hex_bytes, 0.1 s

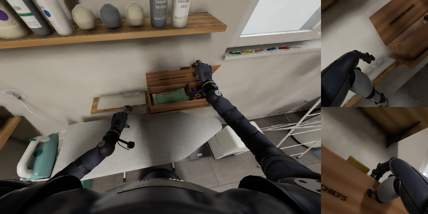R 200 391 554, -16 47 87, -9 -88 46, 23, tips 15 28 124, 23 66 125, 7 66 125, -10 41 65, -21 39 59. L -187 560 326, 10 77 63, -13 64 -76, 96, tips 15 12 123, 24 -106 124, 6 -106 125, -10 -41 66, -21 -39 60. Base. Head 0 54. Camera 1602, 0 81 58, 100 0 0

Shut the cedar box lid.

8057D97E9800800800C2C800800800800800800800800800800800800800800800800800800800800800000800800800800800800800800800800800800800800800800800800800800
